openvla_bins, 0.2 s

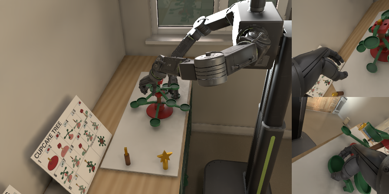R 188 -15 1682, 8 82 57, -3 57 -82, 51, tips 13 7 105, 20 71 105, 5 72 105, -8 34 53, -18 33 49. L 15 -20 1247, 8 82 57, 85 25 -47, 28, tips 13 -19 104, 19 -59 106, 5 -59 105, -8 -33 56, -18 -33 50. Base. Camera 991, -8 -82 -57

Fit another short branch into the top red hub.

128 129 128 128 128 128 115 128 128 128 128 127 128 128 127 128 128 128 127 129 128 126 128 128 128 128 128 128 87 128 128 128 128 128 128 128 128 128 128 128 128 128 128 128 128 128 128
